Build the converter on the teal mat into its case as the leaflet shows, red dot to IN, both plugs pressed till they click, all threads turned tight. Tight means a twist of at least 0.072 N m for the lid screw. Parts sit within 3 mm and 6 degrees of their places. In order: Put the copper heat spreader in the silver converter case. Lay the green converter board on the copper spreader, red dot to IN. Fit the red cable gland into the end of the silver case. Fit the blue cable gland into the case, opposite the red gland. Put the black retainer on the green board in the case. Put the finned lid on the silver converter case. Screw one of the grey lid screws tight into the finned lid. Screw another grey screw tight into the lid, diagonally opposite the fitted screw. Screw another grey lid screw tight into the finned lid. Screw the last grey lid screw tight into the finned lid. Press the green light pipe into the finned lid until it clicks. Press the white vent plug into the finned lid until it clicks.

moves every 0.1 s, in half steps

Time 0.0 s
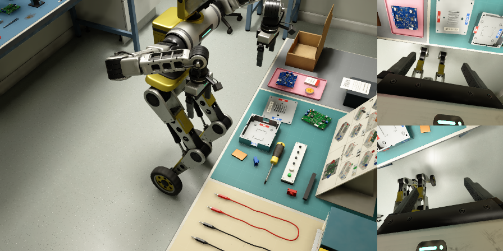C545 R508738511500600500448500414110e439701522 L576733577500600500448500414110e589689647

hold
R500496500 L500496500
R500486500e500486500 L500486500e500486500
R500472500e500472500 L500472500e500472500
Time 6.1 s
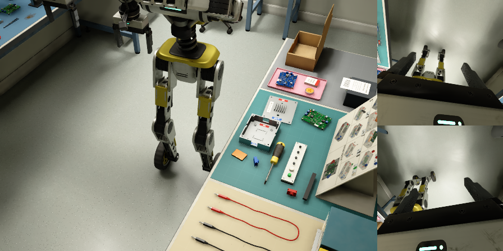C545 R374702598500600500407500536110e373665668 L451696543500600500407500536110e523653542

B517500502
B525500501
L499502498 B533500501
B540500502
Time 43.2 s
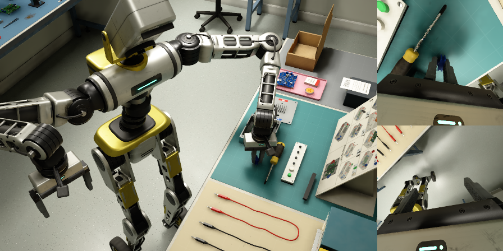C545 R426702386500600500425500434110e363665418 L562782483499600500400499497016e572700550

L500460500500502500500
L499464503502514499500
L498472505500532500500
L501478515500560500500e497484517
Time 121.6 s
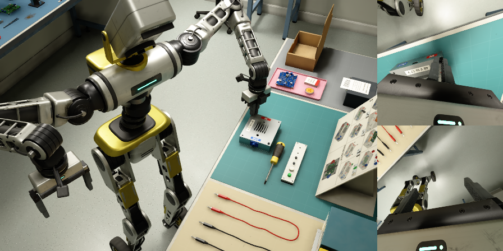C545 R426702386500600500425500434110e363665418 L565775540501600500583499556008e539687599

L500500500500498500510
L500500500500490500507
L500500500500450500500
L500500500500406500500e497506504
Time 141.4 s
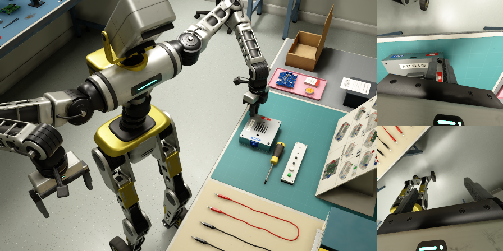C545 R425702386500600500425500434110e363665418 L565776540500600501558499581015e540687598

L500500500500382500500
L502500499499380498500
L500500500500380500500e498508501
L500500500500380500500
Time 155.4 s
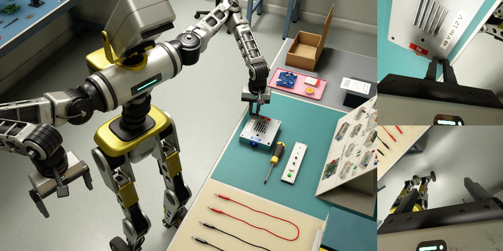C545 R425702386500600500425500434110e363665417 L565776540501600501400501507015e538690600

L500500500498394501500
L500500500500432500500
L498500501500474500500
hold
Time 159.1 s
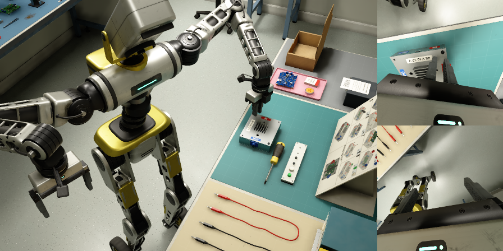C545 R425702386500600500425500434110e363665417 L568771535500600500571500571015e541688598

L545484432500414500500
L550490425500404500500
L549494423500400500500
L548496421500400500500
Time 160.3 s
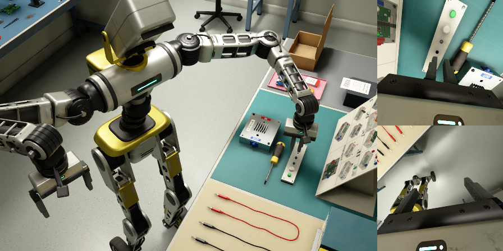C545 R426702386500600500425500434110e363665417 L598773487499600500403499523015e571700553

L513520480499464498500
L505510493499482498500
hold
hold
hold
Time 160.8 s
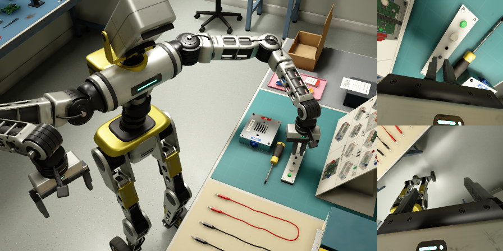C545 R425702386500600500425500434110e363665417 L599775486500600500401500511015e571702550

L501510502
L501522502
L498526501
L498522501
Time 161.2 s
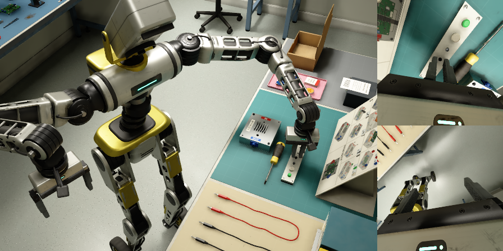C545 R426702386500600500425500434110e363665417 L599779486500600500401500511015e571703549

L500516500
L500510500
hold
hold
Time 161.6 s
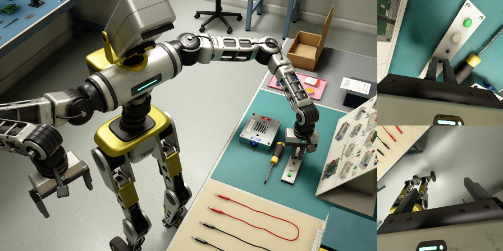C545 R426702386500600500425500434110e363665417 L599781486500600500401500511015e571704549

L500500500500500500485
hold
hold
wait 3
L500490500
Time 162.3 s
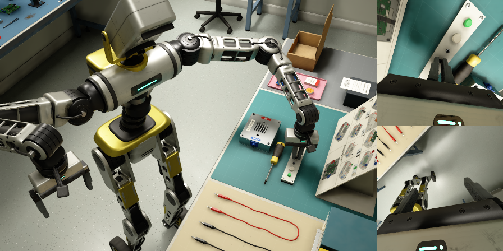C545 R425702386500600500425500434110e363665417 L599781486500600500401500511008e571704549

L500480500
L500466500
L500458500500498500500
L498460505500484500500
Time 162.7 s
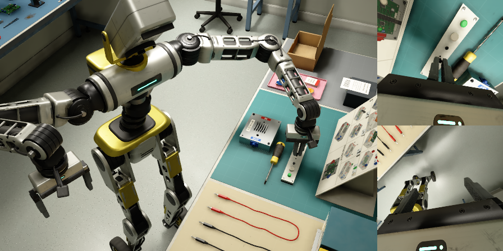C545 R426702386500600500425500434110e363665417 L599775486500600500401500511008e571702550

L497468512500466500500
L494474525500436500500e495484527
L492476537500406500500e491484540
L489480545500394500500e489484545
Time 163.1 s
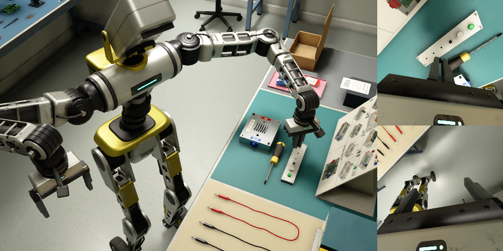C545 R426702386500600500425500434110e363665417 L598768491501600500406500466008e570699556

L488486548500392500500
L488490548501390502500
L489494550501390502500
L489496550500392500500
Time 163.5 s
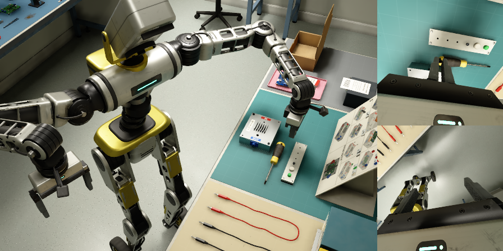C545 R425702386500600500425500434110e363665417 L595766502500600500460500408008e567697566

L488498548500392500500
L488498548500392500500
L488500548500392500500
L487504551500390500500
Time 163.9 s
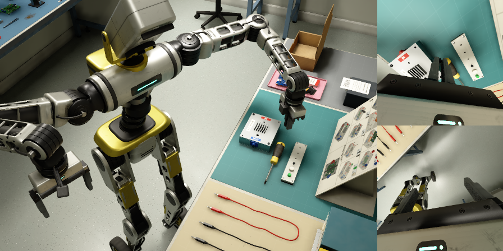C545 R426702386500600500425500434110e363665417 L593765511500600500529500404008e562696576

L487506551500390500500
L488508548500392500500
L489512545500392500500
L489518541500398500500
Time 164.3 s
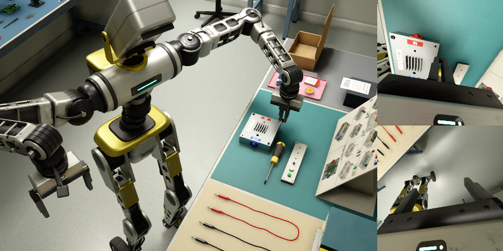C545 R425702386500600500425500434110e363665417 L590767522500600500590500456008e556694584

L492520535499410498500
L495518522500434500500
L498514510500458500500
L501508502500480500500
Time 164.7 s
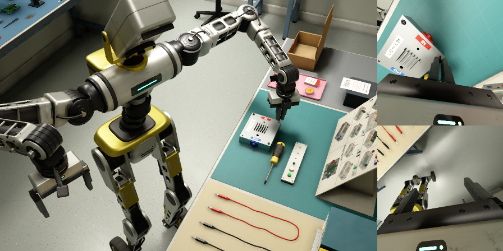C545 R425702386500600500425500434110e363665417 L589771528500600500599500515008e554693587

L500502500
hold
hold
L500502500
L500504500
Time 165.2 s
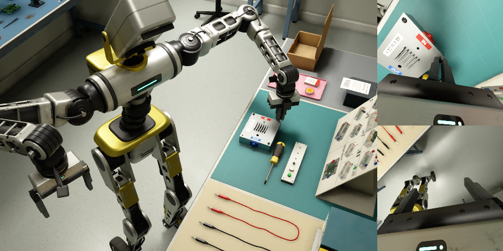C545 R425702386500600500425500434110e363665417 L589771528500600500598500518008e554693586

L500508500
L500510500
L500512500
L498512501
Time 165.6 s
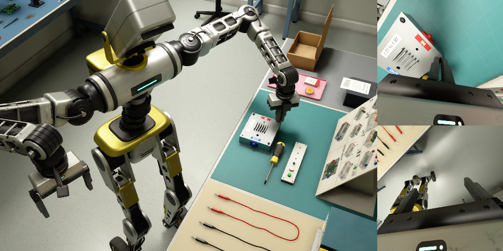C545 R425702386500600500425500434110e363665417 L589774528500600500598500518008e554693586

L498510501
L500508500
hold
hold
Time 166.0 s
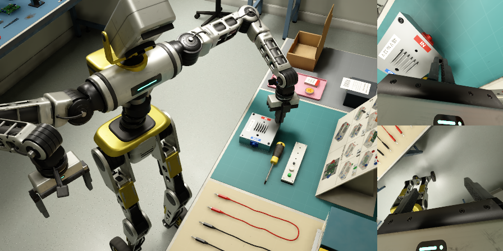C545 R425702386500600500425500434110e363665417 L589775528500600500598500518008e555693586

hold
L499502498498548501500
L499502498500598500500
L501502497500618500500
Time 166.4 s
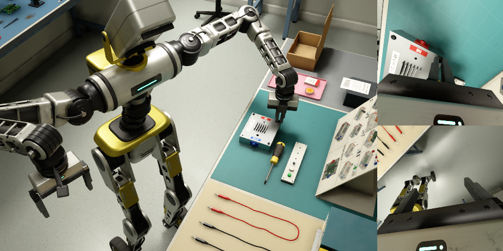C545 R425702386500600500425500434110e363665417 L588775528500600500596500473008e555693586

L502502499500622500500
L502502499500622500500
L502502499500620500500
L501502497500620500500
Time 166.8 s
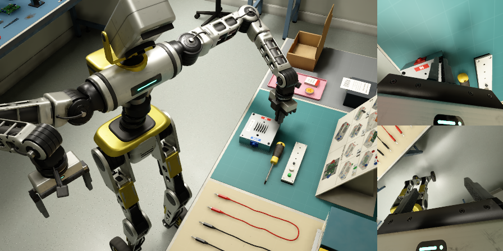C545 R425702386500600500425500434110e363665417 L588775528500600500549500413008e555693586

L501502497500622500500
L501502497500622500500
L503502496498620501500
L503502496498620501500
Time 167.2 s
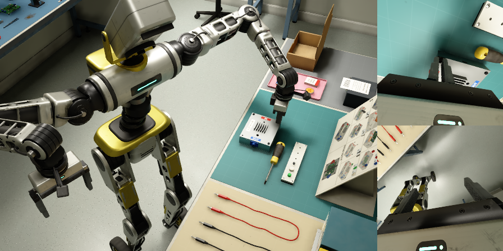C545 R425702386500600500425500434110e363665417 L588775528500600500453500412008e555693586

L503502496500622500500
L503502496499622498500
L503502496497620499500
L500502496498620501500
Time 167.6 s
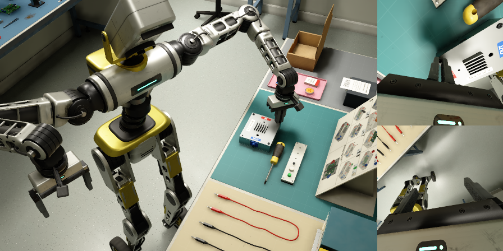C545 R425702386500600500425500434110e363665417 L588775529500600500402500481008e555692586

L500502496500622500500
L500502496500622500500
L500500496498620501500
L500500496498620501500
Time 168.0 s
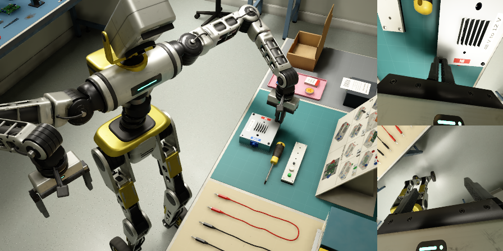C545 R426702386500600500425500434110e363665417 L589775528500600501423499564008e555692585

L500500496498622501500
L500500496497622499500
Re499500498 L500500496497620499500e499506503
L498500496500620500500
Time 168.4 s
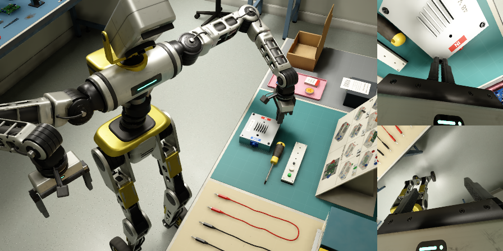C545 R426702386500600500425500434110e363665417 L589775528500600500498500600008e555692586

L498500496500628500500
L499500498500626500500
L499500498498612501500
L499500498498570501500
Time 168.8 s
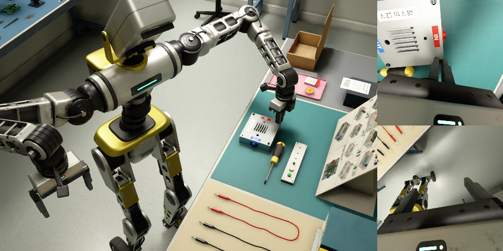C545 R425702386500600500425500434110e363665417 L589775528500600500575500567008e555693586

L499500498500526500500
hold
hold
L499500498500498500510
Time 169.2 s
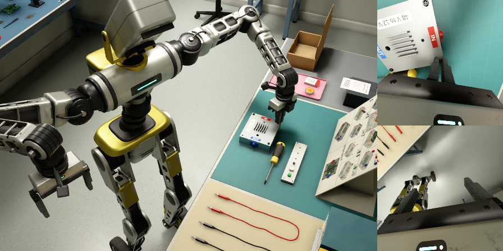C545 R426702386500600500425500434110e363665417 L589775528500600500578500563009e555693586

L499500498500490500507
L500500500500448500500
L501500502500404500500
L501500502500384500500
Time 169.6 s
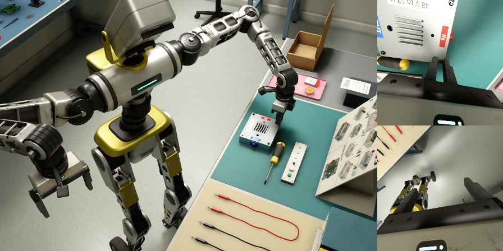C545 R425702386500600500425500434110e363665417 L588775528500600500550500587015e555693585

L500500500500380500500
L500500500500380500500
L500500500500380500500
L500500500500380500500
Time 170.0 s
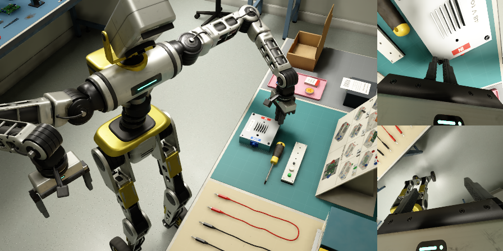C545 R426702386500600500425500434110e363665417 L589775528500600500454500589015e555693585

L500500500500380500500
L500500500500380500500
L500500500500378500500
L500500500500378500500
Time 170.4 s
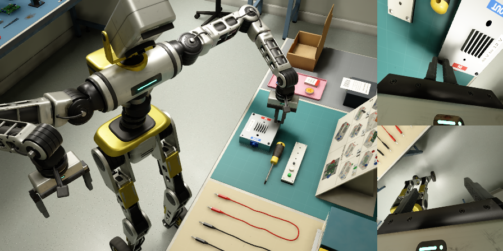C545 R425702386500600500425500434110e363665417 L589775528500600500402500519015e555692585

L500500500500380500500
L500500500500380500500
L500500500500380500500
Re500498500 L500500500500380500500e499506503
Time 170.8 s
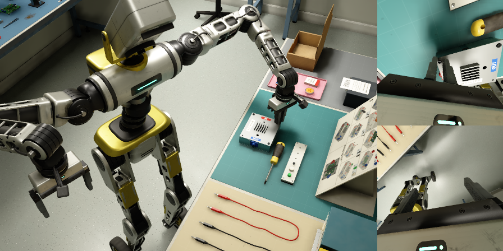C545 R425702386500600500425500434110e363665417 L589775528500600500424500435015e555692585

L500500500500380500500
L502500499500378500500
L498502501500380500500
L500500500500380500500
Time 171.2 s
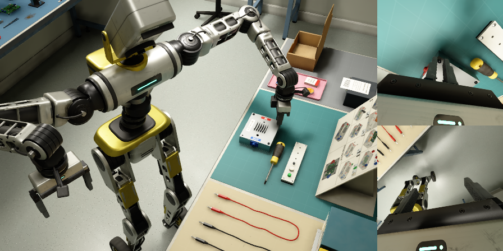C545 R426702386500600500425500434110e363665417 L588775528500600500503500400015e555693586

L500500500500380500500
L500500500500380500500
L502500499499380498500
L500500500500380500500
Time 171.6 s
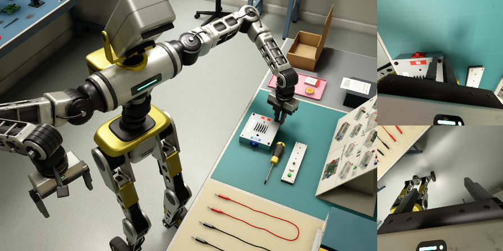C545 R425702386500600500425500434110e363665417 L589775528500600500580500440015e555693585

L500500500498380501500
L500500500500378500500
L500500500500386500500
L500500500500430500500
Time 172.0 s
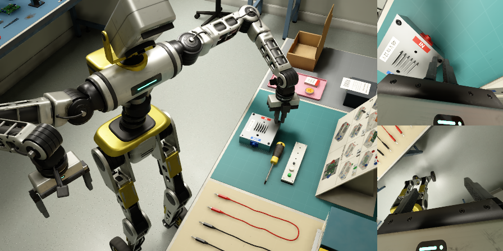C545 R426702386500600500425500434110e363665417 L589775528500600500598500519015e555693585

L500500500500474500500
hold
hold
L500500500500502500485
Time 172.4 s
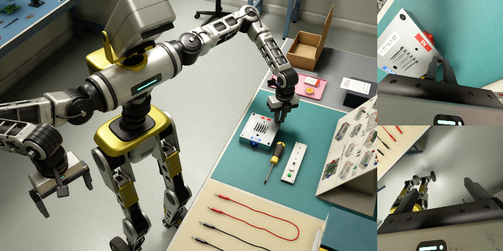C545 R426702386500600500425500434110e363665417 L589775528500600500597500524015e555693585

L500500500500512500500
L500500500500552500500
L500500500500596500500
L500500500500616500500
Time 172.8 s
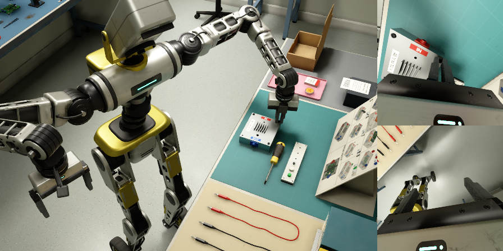C545 R425702386500600500425500434110e363665417 L588775528500600500597500476008e555693585

L500500500499620498500
L502500499499620498500
L502500499500620500500
L502500499500620500500
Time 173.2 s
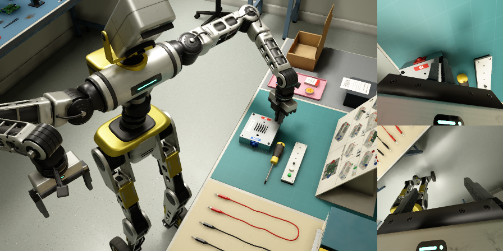C545 R425702386500600500425500434110e363665417 L588775528500600500542500409008e555692585

L502500499500620500500
L504500498500620500500
L504500498500622500500
L503500496499622498500
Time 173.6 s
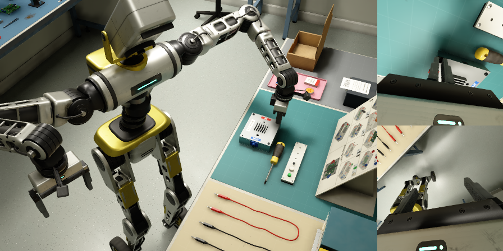C545 R425702386500600500425500434110e363665417 L588775528499600501455500411008e555692585

L503500496497620499500
L503500496497620499500
L503500496499620498500
L502500495500620500500
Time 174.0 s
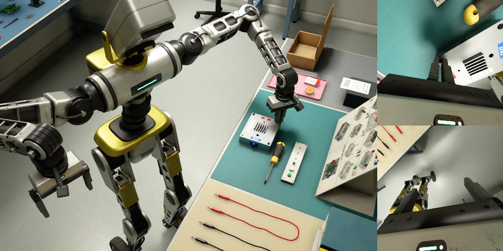C545 R425702386500600500425500434110e363665417 L588775529500600500402500479008e555692585

L502500495500622500500
L500500496497622499500
L500500496497620499500
L500500496498620501500
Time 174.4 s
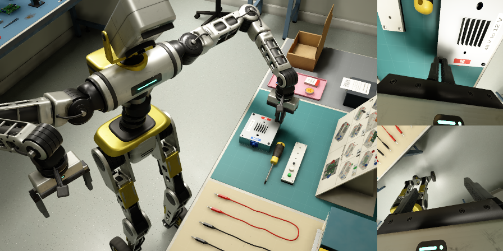C545 R426702386500600500425500434110e363665417 L589775529500600500423500564008e555692585

L500500496500620500500
L498500496500620500500
L498500496500622500500
L498500496498622501500
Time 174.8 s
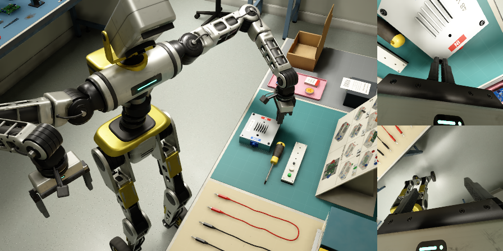C545 R426702386500600500425500434110e363665417 L589776528500600500502500600008e555692585

Re498500501 L498500496498620501500e499506503
L498500496500620500500
L499500498500612500500
L497500499500572500500
